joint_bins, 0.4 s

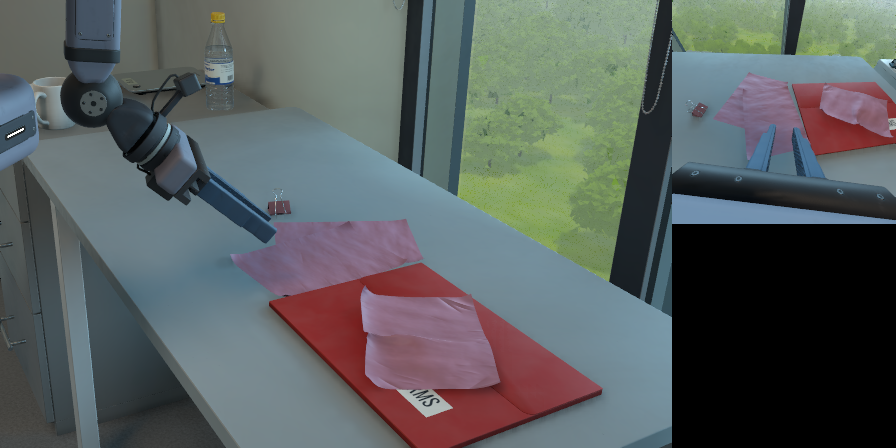R joints -63 50 137 -149 54 5, 347 325 80, 64 37 -67, 50 -87 0, 30. Torso joints 840. Camera 699 -669 556, -22 88 -41, 97 26 3

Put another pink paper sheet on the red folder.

116 140 122 134 133 135 60 128
